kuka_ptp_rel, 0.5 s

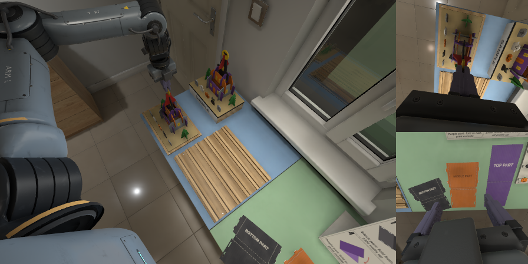R joints -36 129 9 124 -46 9 143, 370 -385 254, 0 0 -100, 0 -100 0, 94. L joints 117 72 -123 95 -82 8 12, 440 503 290, -1 0 -100, 99 -15 -1, 3. Torso joints 554. Base. Head 47 63. Camera 203 47 842, 31 34 -89, 74 -68 0

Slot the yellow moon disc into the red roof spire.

R: PTP_REL {A1 0.05, A2 -0.03, A3 -0.04, A4 0.03, A5 -0.02, A6 -0.01, A7 -0.02}
L: PTP_REL {A1 -1.42, A2 0.04, A3 -0.21, A4 0.03, A5 1.52, A6 -0.54, A7 0.15}
L: GRIP(0.2)
